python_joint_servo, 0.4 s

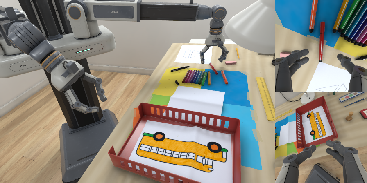R joints -16 92 93 24 -63 71, 630 88 189, 36 47 -81, 54 -81 -24, 25, tips 0 -22 145, 12 21 147, -12 21 146. L joints 62 83 245 0 -82 3, 365 753 42, 1 1 -100, -42 -91 -1, 75, tips 0 52 146, 12 -39 142, -12 -40 142. Torso joints 600. Camera 1088 67 496, -80 26 -55, 38 92 -12
right.servo_j([-0.279, 1.604, 0.093, 0.411, -1.108, 1.245])
right.gripper.move(0.025)
right.move_thumb(0.000, -0.022, 0.145)
right.move_index(0.012, 0.021, 0.147)
right.move_middle(-0.012, 0.021, 0.146)
left.servo_j([1.076, 1.447, 0.245, 0.002, -1.438, 0.061])
left.gripper.move(0.075)
left.move_thumb(0.000, 0.052, 0.146)
left.move_index(0.012, -0.039, 0.142)
left.move_middle(-0.012, -0.040, 0.142)
torso.move(0.600)

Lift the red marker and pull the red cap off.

right.servo_j([-0.383, 1.583, 0.096, 0.479, -1.077, 1.443])
right.move_index(0.012, 0.021, 0.146)
left.servo_j([1.077, 1.443, 0.246, 0.002, -1.434, 0.060])
left.gripper.move(0.044)
left.move_thumb(0.000, 0.036, 0.135)
left.move_index(0.012, -0.022, 0.131)
left.move_middle(-0.012, -0.023, 0.131)
